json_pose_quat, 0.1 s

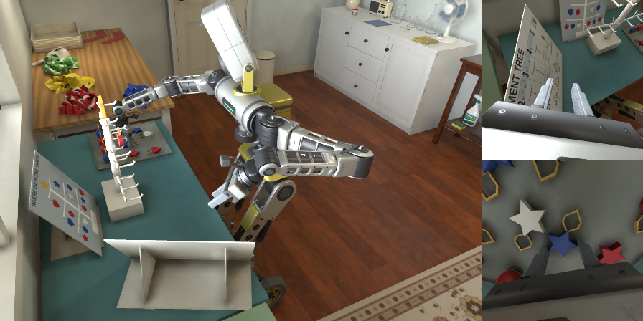R 455 -524 17, 0 0 -100, -62 79 0, 54. L 320 364 317, 59 -37 -72, -58 -81 -5, 36. Base. Camera 612 1111 1026, -37 -73 -58, -90 43 2
{"right": {"position": [0.455, -0.524, 0.017], "rotation": [0.002, 0.327, -0.945, -0.001], "gripper": 0.054}, "left": {"position": [0.320, 0.364, 0.317], "rotation": [0.092, 0.880, -0.291, 0.365], "gripper": 0.036}, "base": [0.000, 0.000, 0.000]}

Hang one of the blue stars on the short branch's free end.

{"right": {"position": [0.455, -0.524, 0.018], "gripper": 0.048}}
